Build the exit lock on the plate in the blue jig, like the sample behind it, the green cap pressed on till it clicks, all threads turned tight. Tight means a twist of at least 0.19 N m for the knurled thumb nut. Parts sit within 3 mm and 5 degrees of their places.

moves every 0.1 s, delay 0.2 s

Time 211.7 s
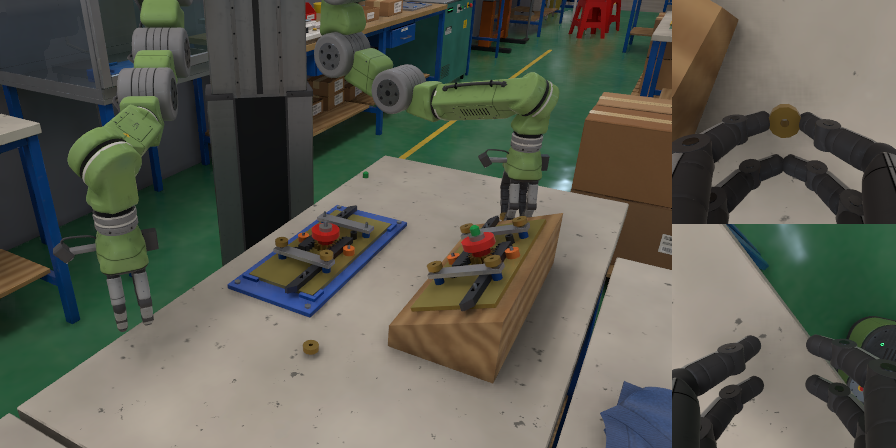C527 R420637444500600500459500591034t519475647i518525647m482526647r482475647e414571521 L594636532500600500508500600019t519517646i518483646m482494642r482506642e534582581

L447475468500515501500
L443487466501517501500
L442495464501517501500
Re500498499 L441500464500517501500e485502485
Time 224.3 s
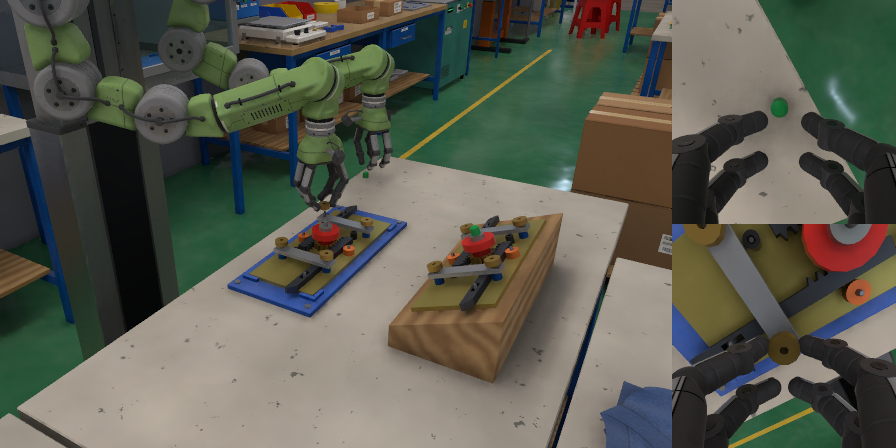C527 R492632538500600500413500450020t519482646i518519646m482511644r482490644e417583529 L524640616500600500453500588025t518521647i518479647m482479646r482521647e447586611

R499502500i499492497 L498504497
R498503500i499492497 L498504498
R498504499i499492497 L499504499
R499504499t500503499i499496499 L499503499
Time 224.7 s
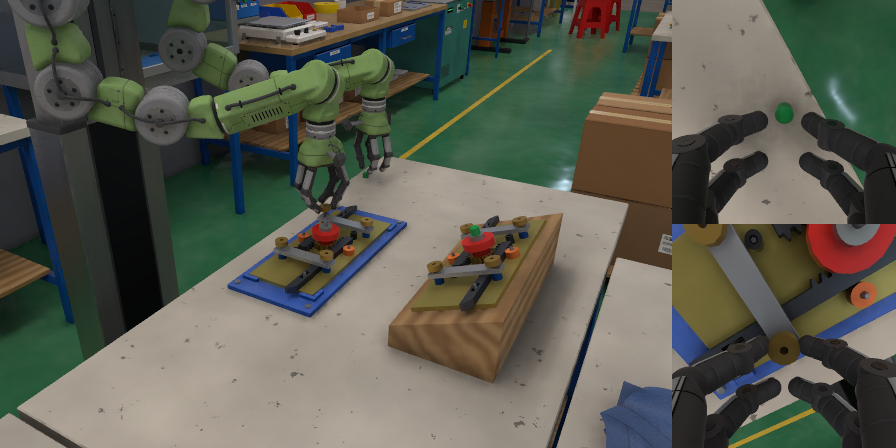C527 R493633538500600500414500449020t519482646i518519646m482511644r482490644e417583529 L524643615500600500453500588025t518521647i518479647m482479646r482521647e447587611

R499502500t500501500i500500501 L499503499
R499501500t500499500i500502500m500501500r500499500 L499504500
Rt500498500i500502500m500502500r500498500 L499504500
Rt500497500i500503500m500503500r500497500 L498503500
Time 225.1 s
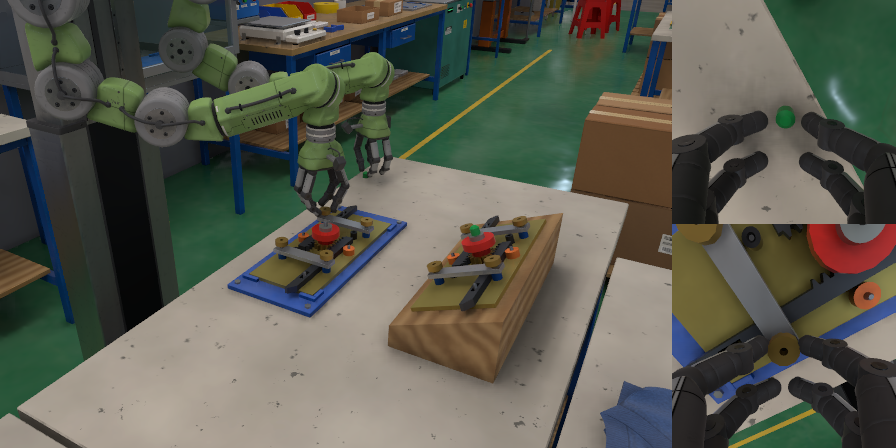C527 R493635538500600500414500449021t519482647i518519647m482511644r482490644e416584529 L524645615500600500453500588025t518521647i518479647m482479646r482521647e447588611

Rt500497500i500503500m500504500r500496500
Rt500496500i500504500m500509501r500491501
Rm500509502r500490502 Lt500497500i500503500m500502500r500497500
Rm500508502 Lt500495500i500505500m500508500r500492500
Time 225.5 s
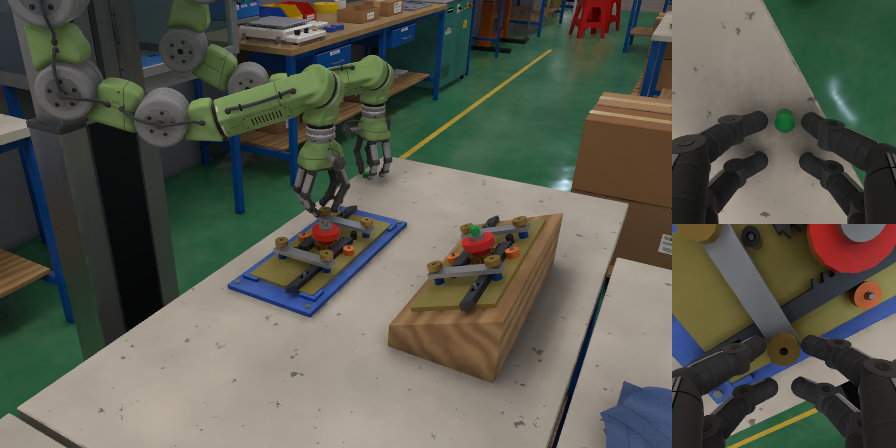C527 R492635538500600500414500449027t519478647i518522647m482514644r482486644e416584529 L524646615500600500453500588025t518521647i518479647m482479646r482521647e446589611

Rt500499500r500495502 Lt500495500i500505500m500510500r500490500
Rm500503501r500497501 Lt500495500i500505500m500505500r500495500
Lt500495500i500505500m500504500r500496500
Lt500499500i500501500m500501500
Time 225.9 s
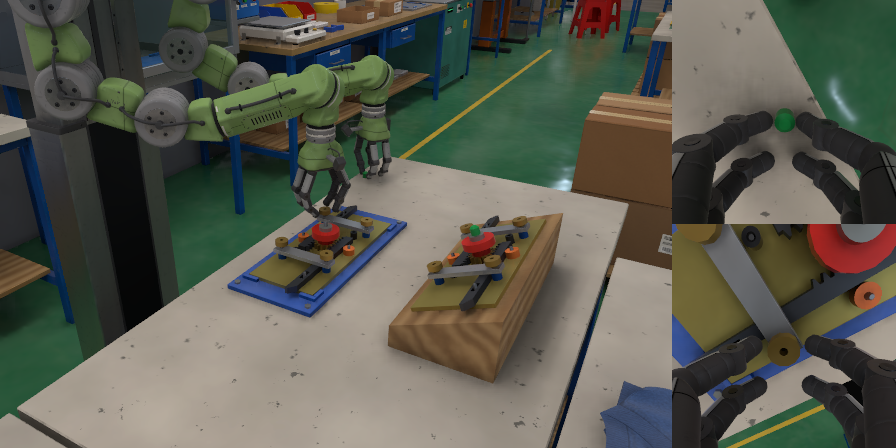C527 R493635538500600500414500449032t519476647i518524646m482523646r482477646e416584529 L524646615500600500453500588016t518516647i518484647m482486647r482514647e446589611

Rm500501500 Lt500495498i500508497m500508497r500492497
Lt500491496i500515494m500514494r500486494
Lt500487494i500519491m500517492r500483492
Li500517492m500512494r500488494
Lt500487494i500518492m500513494r500487494
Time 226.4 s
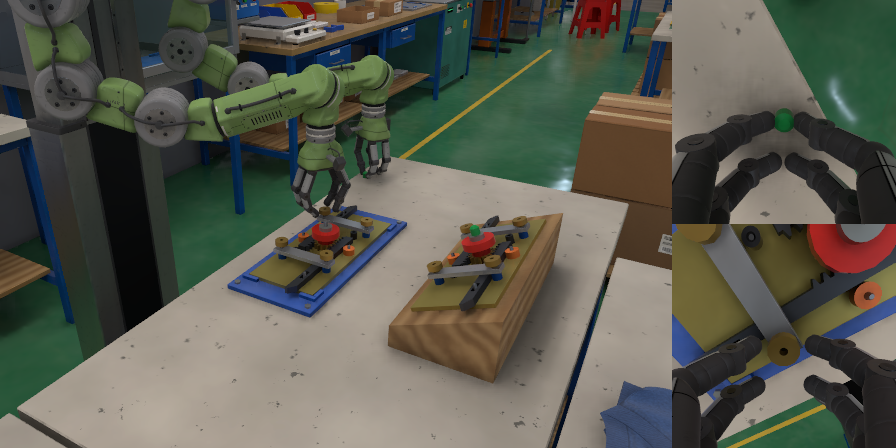C527 R493635538500600500414500449032t519476647i518524646m482524647r482476646e416584529 L524646615500600500453500588012t518514647i518486646m482493644r482507645e446589611

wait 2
R498486497500501500500 L498490491500503500500
R495474492500502500500 L497481481500505500500
R486475476500507500500 L495481465500509500500e500498492
R477484459500512500500t500501500e492498493 L494486452500513500500e500498489
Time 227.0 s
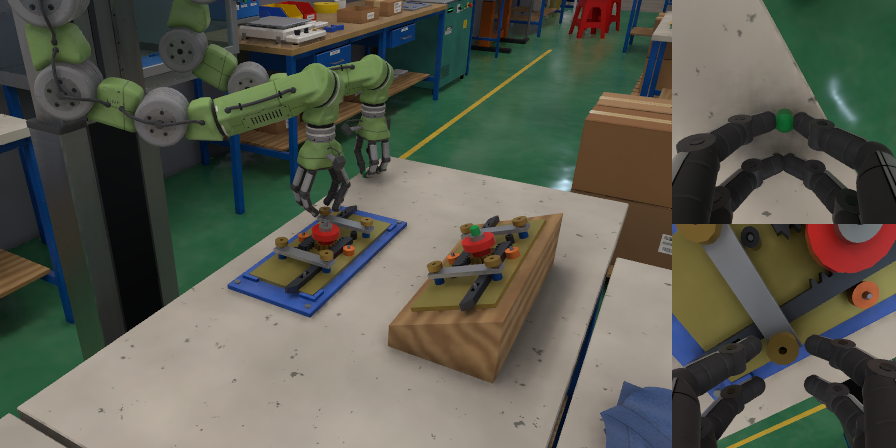C527 R492633537500600500414500450032t519476647i518524646m482524647r482476646e416583529 L524644614500600500455500589010t518513646i518487646m482494644r482505644e446588611

R472491447500516501500t500505499i500494499m500494499r500506499e492503491 L491488444500515500500e500495488
R470496442500517500500t500501500i500499500m500499500r500501500 L488489441500515501500e500494487
R469498441500517500500 L486489441500515501500
R469499442499518501500 L485489441499516500500
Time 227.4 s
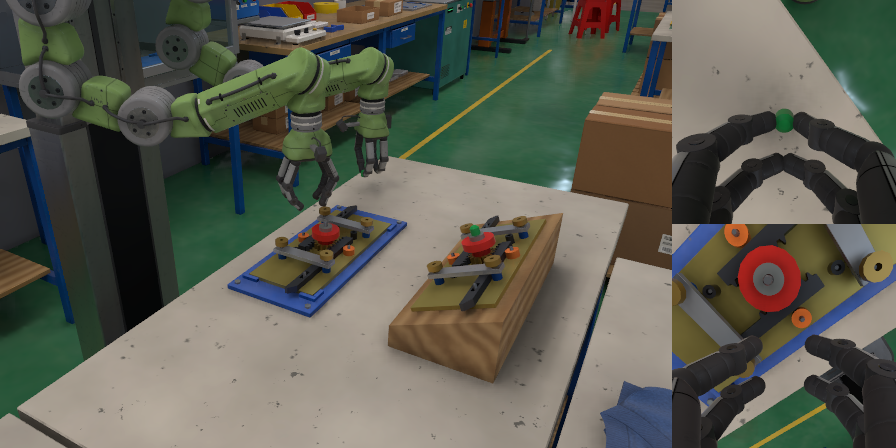C527 R485625522500600500407500464030t519477647i518524646m482524646r482477646e410583523 L521638595501600500471500596010t518513646i518487646m482494644r482505644e445586606

R470499442499518501500m500501500 L484489442499516500500
R470498441500517501500 L483489442499516500500
R469498441500517501500 L483489442499516501500
R469499442499518501500 L483489442499516501500
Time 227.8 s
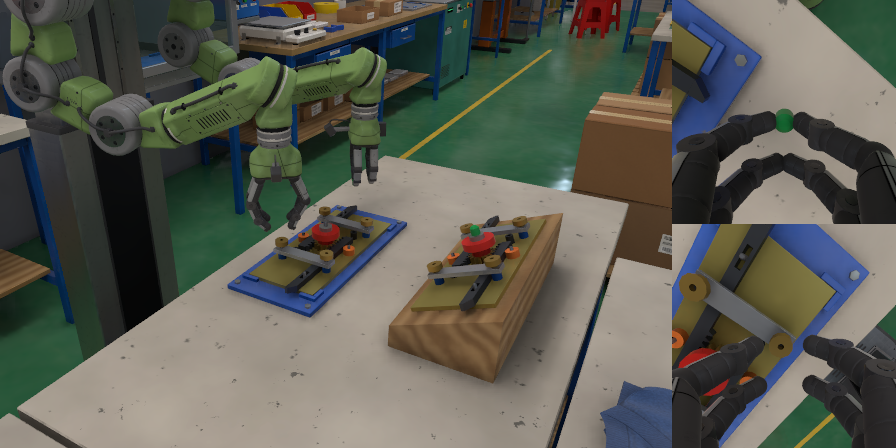C527 R472624496501600500401501490030t519477647i518523646m482523646r482477646e400584517 L515633569501600501494499600010t518513646i518487646m482494644r482505644e446584600

R472499447499516501500 L484488442499516500500
R476499454499514500500 L484489442499516500500
R482502466499510500500 L484488442499516500500e510493469
R488504477499507501500 L484489444499516500500
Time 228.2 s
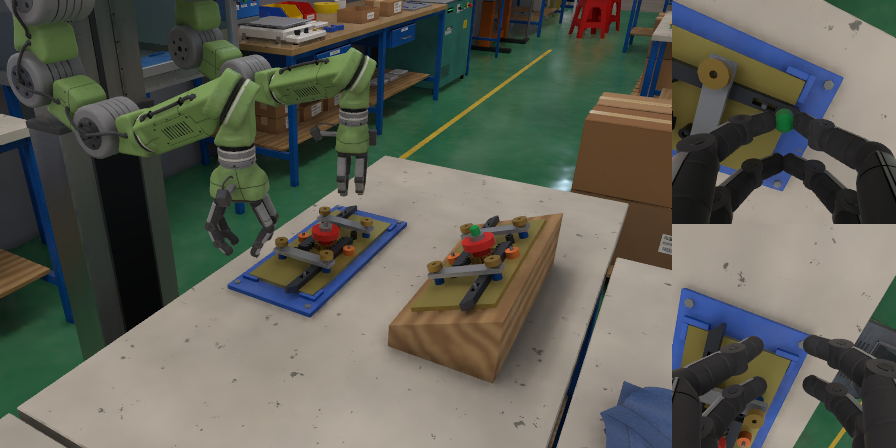C527 R459624472500600501401500515030t519477647i518523646m482523646r482477646e397584511 L508629544500600501518499598010t518513646i518487646m482494644r482505644e449580591

R493502489 L485491449499515500500
Re498490501 L487493456499513500500e504495483
L490499468499509500500e505496479
L494504479499506501500
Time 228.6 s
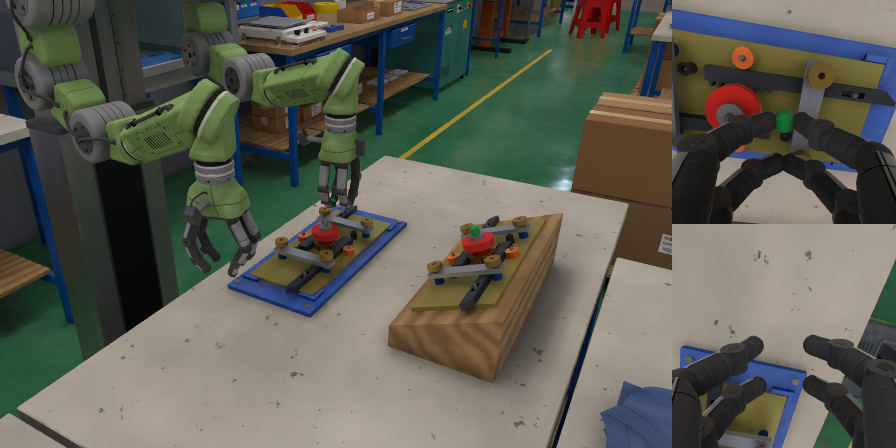C527 R454625461500600501403500526030t519477647i518523646m482523646r482477646e396584507 L502625519500600501541499591010t518513646i518487646m482494644r482505644e452576577

L497505490
hold
hold
hold
